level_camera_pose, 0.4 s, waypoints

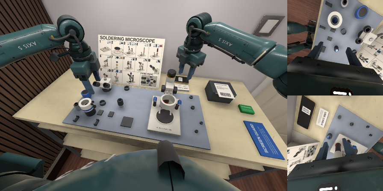R 200 307 442, 7 100 7, 49 2 -87, 46. L -208 302 357, 0 100 0, 2 0 100, 74. Base. Head 10 46. Camera 1344, 0 72 70, 100 0 0
R550577360507600507549502413046 L448575339500600500502500600074 B500500500 E500500

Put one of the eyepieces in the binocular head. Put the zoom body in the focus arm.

R543602369500600500530500405046 L430595335500600500495500600074 E499500
